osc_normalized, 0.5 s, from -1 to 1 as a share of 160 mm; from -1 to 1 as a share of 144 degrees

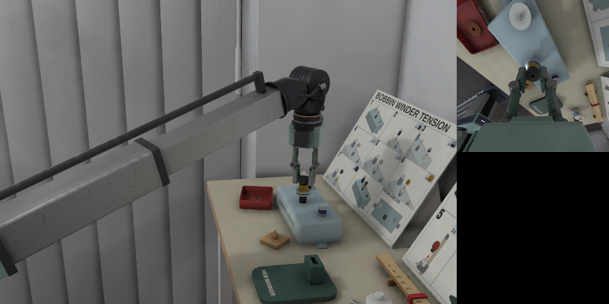R 847 572 120, 0 0 -100, 93 -36 0, 25. Base. Camera 694 -557 576, -2 94 -33, 100 2 0

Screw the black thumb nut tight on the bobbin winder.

[0.000, 0.000, 0.000, 0.000, 0.000, 0.032, 0.17, 0.000, 0.000, 0.000]
